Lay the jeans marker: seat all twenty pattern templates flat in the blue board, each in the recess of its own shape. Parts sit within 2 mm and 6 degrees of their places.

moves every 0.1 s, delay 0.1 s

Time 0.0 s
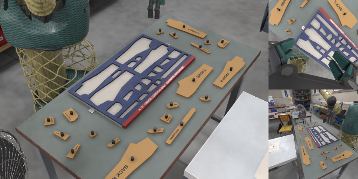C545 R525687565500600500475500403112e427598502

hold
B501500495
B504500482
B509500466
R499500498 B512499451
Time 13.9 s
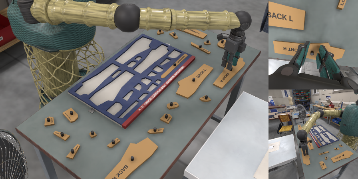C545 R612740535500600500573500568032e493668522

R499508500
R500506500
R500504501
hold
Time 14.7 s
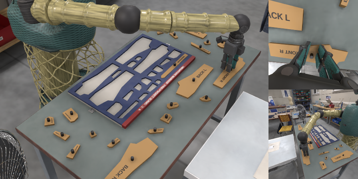C545 R612744535500600500574500567017e493670521

hold
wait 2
R500495500
R500490500
R499483500
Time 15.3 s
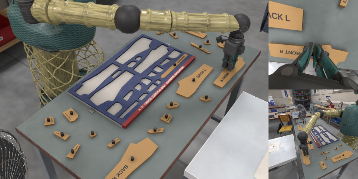C545 R612743535500600500574500567011e493670521

R498478501
R492478502e493487492
R484482504
R472487507
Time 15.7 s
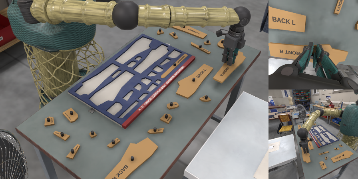C545 R609735536500600500574500567011e491665520

R461490509
R450494512e468476464
R442497514e463478462
R439499515e463478466
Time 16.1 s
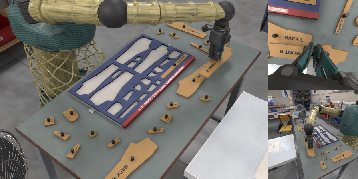C545 R591731540501600499574500567011e480654507

R439499516e464480470
R439499516e466482474
R438500515e465483476
R439500514e467485479
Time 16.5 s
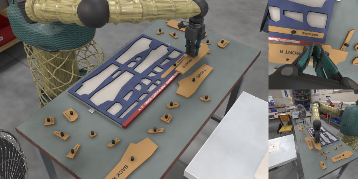C545 R565731547501600500574499567011e464645493

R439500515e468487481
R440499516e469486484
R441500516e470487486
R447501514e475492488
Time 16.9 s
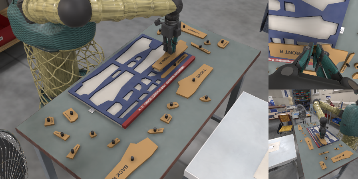C545 R539731554501600500574499567011e449638485

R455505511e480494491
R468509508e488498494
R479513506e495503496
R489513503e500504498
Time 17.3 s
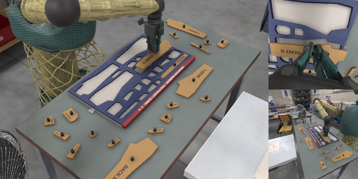C545 R522734558501600500574500567004e440635481

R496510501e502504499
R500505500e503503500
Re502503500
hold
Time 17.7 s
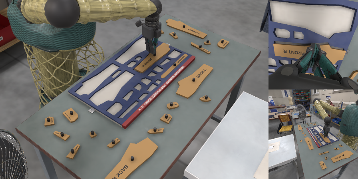C545 R520737558501600500574499567000e439636480

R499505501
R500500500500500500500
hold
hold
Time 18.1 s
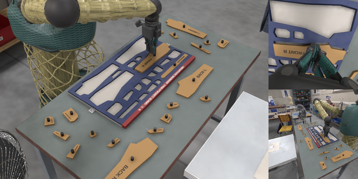C545 R520737558502600500574499567000e439635480

hold
hold
R501496500500500501532
R500491500
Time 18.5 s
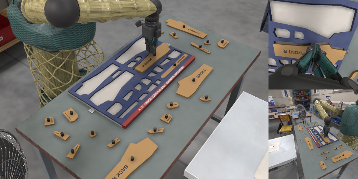C545 R520736558501600500574499567000e439635480

R500488501500500501500
R500488501
R503495501
R505503501
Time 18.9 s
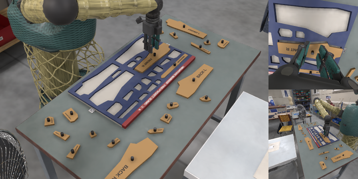C545 R520732558500600500574500567032e438633481

hold
R501502500
hold
hold
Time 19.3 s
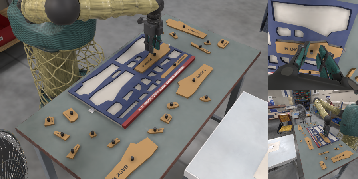C545 R521733559500600500574500567032e440634481

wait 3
R500499501
hold
R500500501
hold
hold
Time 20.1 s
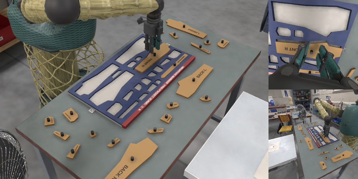C545 R521733559500600500574500567032e440633481

R500506500e502506497
R500512500
R501514500
R500512500
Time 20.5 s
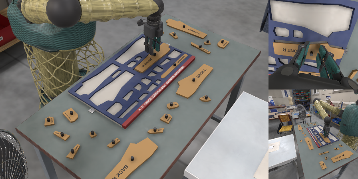C545 R522736559500600500574500567032e441635481

R500508500
R500505500
hold
hold
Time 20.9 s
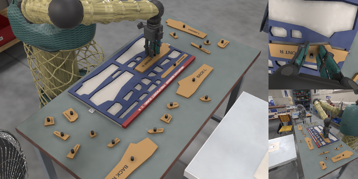C545 R522740559500600500574500567032e442637481

R500500501500500500468
hold
hold
hold
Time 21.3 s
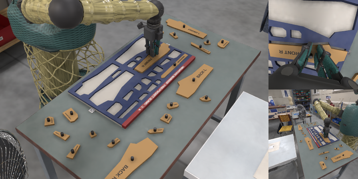C545 R522740559500600500574500567011e442637481

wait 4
R500495500
R500490500
R500485500
R499484500e494496499
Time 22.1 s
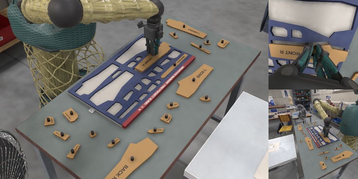C545 R522738559500600500574500567011e441636481

R497493501
R495505501500501500500
R496509501
R498506500
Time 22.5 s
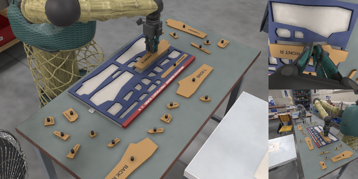C545 R520735559500600500574500567011e440635481

hold
R500500500
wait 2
R500503501
R499505501
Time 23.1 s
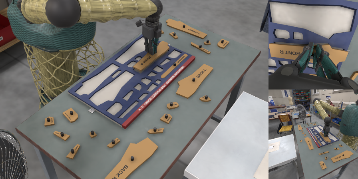C545 R520737559500600500574500567011e440635481

R499505501
R500503500
R500503500
R500503500
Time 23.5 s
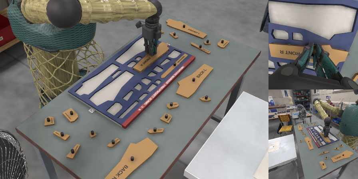C545 R520739559500600500574500567011e441636481

R500503500
R500504500
R500505501
R500504501
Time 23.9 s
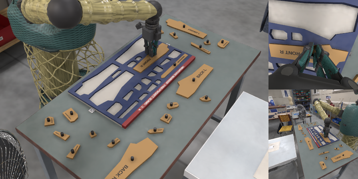C545 R520741559500600500574500567011e441637481

R500502500
hold
hold
R500500500
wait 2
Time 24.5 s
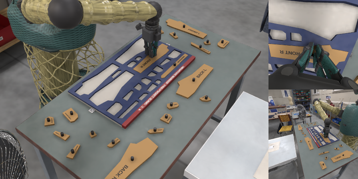C545 R520742559500600500574500567011e442637481

hold
R500500500500500500510
R500500500500500500509
hold
hold
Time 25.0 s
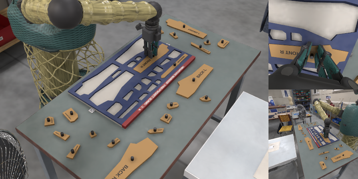C545 R520742559500600500574500567020e442637481

R500498501
R500495500
R500490500
R500483500
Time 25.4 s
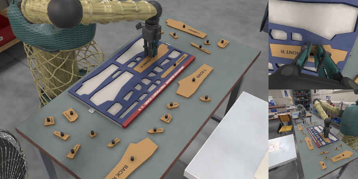C545 R520740559500600500574500567020e441636481

R501482502500501500512
R505489508500504500500e504495505
R511497515500508500500e515498511
R518501524500512500500e525496519
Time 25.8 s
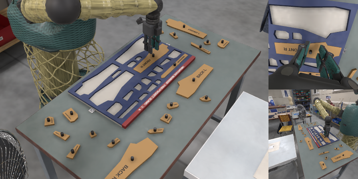C545 R521734561500600500577500564032e440633482

R524500532500515500500e532493527
R530500540500519500500e538492534
R533500543500522500500e540493539
R534500545500523500500e539494541
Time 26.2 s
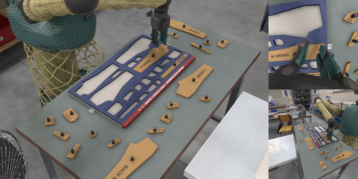C545 R532735576499600500591500542032e454631493

R534500545500523499500e537494543
R533500545500522499500e535495545
R533500546500522499500e532497546
R534500545500522499500e530500546
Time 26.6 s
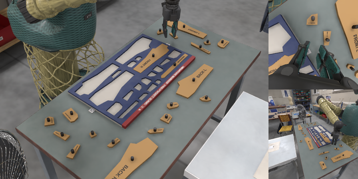C545 R547735595499600500600501509032e471628512

R534500545500523499500e528501547
R534500545500523499500e527502548
R532501543500522499500e524504547
R529503538501519499500
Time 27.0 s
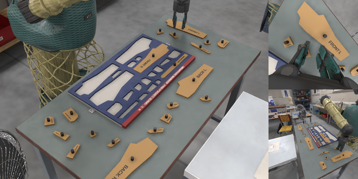C545 R562735615499600499597501475032e484629534

R523506530501515499500
R516510520500511499500
R510511512500507499500
R505506505
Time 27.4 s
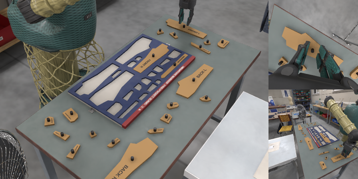C545 R571738627499600500590500456032e491632549

R501501501
hold
hold
R499504501
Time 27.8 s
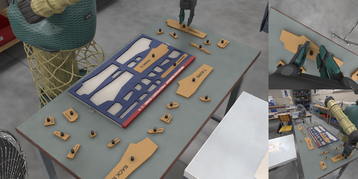C545 R572739627500600500589500455032e492633551

R499508501e503506499
R499510501
R500508500
R500505500
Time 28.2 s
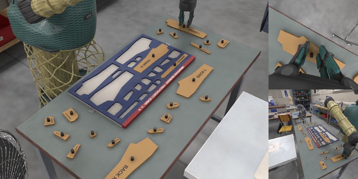C545 R571742628500600500589500455032e493635551

R500503500
hold
hold
R499500500500500500468
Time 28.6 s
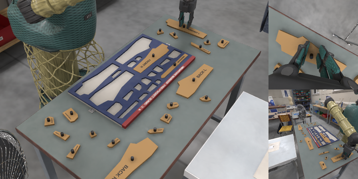C545 R571744628500600500589500455032e493635551

hold
R500500500
hold
hold
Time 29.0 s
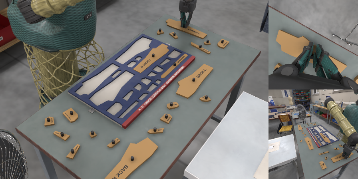C545 R571744628500600500589500455011e493635551

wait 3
R500495500
R500490500
R500483500
R499479499
R494480495500498500500e492490491
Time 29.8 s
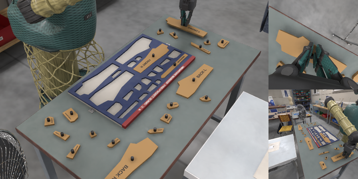C545 R571740628500600500589500455011e492633551

R487483489500495500500e490490484
R479487480500492500500e485488475
R471491472500489500500e481487467
R462495465500486500500e476488459
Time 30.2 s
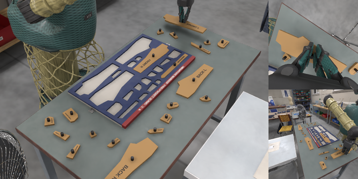C545 R566732623501600500592500461011e487628544

R456498460500484501500e471490453
R454499457500482501500e469493451
R455499457499482501500e467495452
R454499457499483501500e465496454
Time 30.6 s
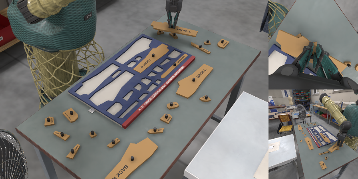C545 R548731606501600501599499484011e475623524

R454500457500483501500e462498454
R454499457500483501500e460500455
R454500457499482501500e458503456
R454500457499482501500e455504458
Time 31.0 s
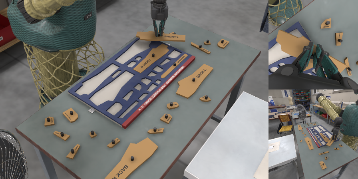C545 R528731588501600501600499510011e458622504

R455500457499483502500e452506458
R455500457500483501500e449508461
R455500458500483501500e445510462
R454499457499483501500e441512463
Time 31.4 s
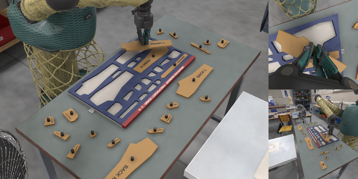C545 R508731569501600501594499535011e436624485

R454500457499482501500e439515466
R455500457499482501500e435517469
R454500457499483501500e431521472
R454499457499483501500e428524475
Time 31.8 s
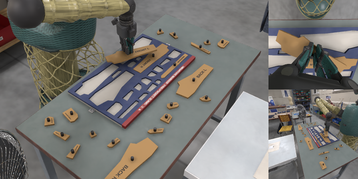C545 R488731550501600501581499559011e409631470

R455499457499483501500e425527479
R456500458499483501500e425530485
R457500460499484501500e426533490
R461501464499485501500e433534495
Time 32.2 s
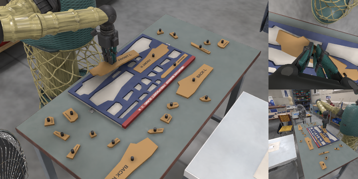C545 R468731532501600501563499578011e376644461

R467502468499487501500e442533498
R475508476499490501500
R483514484499494501500
R492514491499497501500
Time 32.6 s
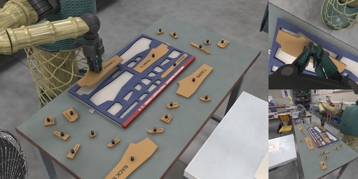C545 R454733518501600501547499588011e350658459

R498510497
R500505500
hold
hold
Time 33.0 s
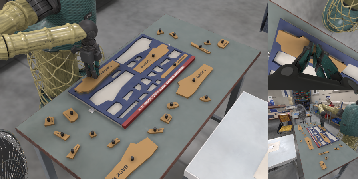C545 R451738516500600500544500590011e347661459

hold
R500501500
R500503500500499500500
R500503500
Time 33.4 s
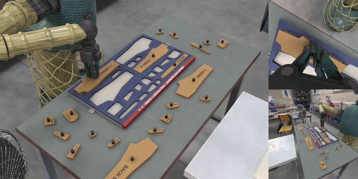C545 R451738516500600500544500590011e347662459

R500502500
R500502500
R500502501
R500503501
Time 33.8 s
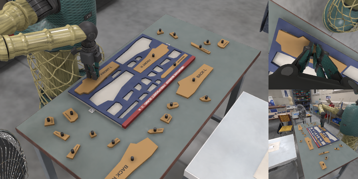C545 R451740516500600500544500590011e347662459

R501504500
R500504500
R500504501
hold
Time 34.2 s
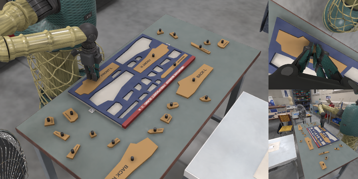C545 R451742516500600500544500590011e347663459

hold
R501501500500500500510
R500501500500500500509
hold
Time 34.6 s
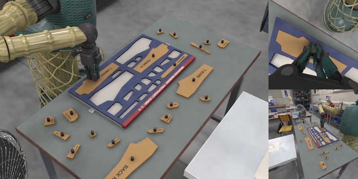C545 R451742516500600500544500590016e347663459

hold
R500500501
R500497501
R500491500
R501484500
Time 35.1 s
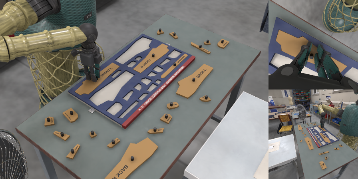C545 R451741516500600500544500590020e347662459

R500481500500500500512
R496487495500502500500
R491495489500504500500
R485499480500507501500
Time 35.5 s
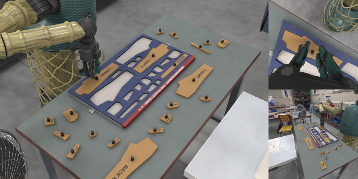C545 R450735515501600500545500589032e344662460

R480500472500509501500
R474499465500512500500
R469500459500514500500
R467500456499515500500
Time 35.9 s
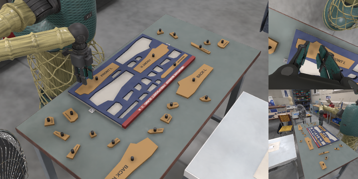C545 R442734503500600501556499583032e328674463

R468500456499515501500
R468500457499514501500
R468500457499514501500
R467500456499515501500e472535522
